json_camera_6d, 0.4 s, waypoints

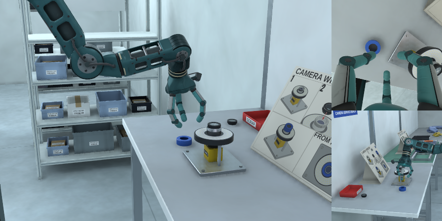R 69 29 1237, 22 96 20, 24 14 -96, 59, tips 0 -38 152, 32 19 152, -33 19 152. Base. Camera 481, 0 -96 -29
{"arm": {"position": [0.069, 0.029, 1.237], "rotation": [0.948, -0.253, 0.194, 0.235, 0.145, -0.961], "gripper": 0.059, "thumb": [0.000, -0.038, 0.152], "index": [0.032, 0.019, 0.152], "middle": [-0.033, 0.019, 0.152]}, "base": [0.000, 0.000, 0.000]}

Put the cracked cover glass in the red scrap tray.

{"arm": {"position": [0.128, 0.003, 1.128], "rotation": [0.774, -0.574, 0.267, 0.328, 0.002, -0.945], "gripper": 0.059, "thumb": [0.000, -0.038, 0.152], "index": [0.032, 0.019, 0.152], "middle": [-0.033, 0.019, 0.152]}, "base": [0.000, 0.000, 0.000]}
